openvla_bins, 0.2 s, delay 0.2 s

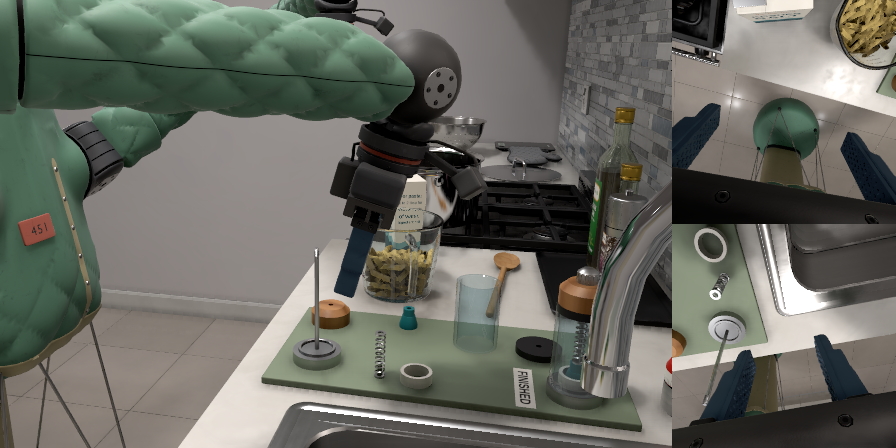R 16 51 668, -28 91 30, -16 27 -95, 54. L -1 -211 1124, -1 96 28, -16 27 -95, 110. Camera 1311, 1 -96 -28

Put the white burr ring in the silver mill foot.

149 148 148 130 126 136 126 128 128 128 128 128 128 255
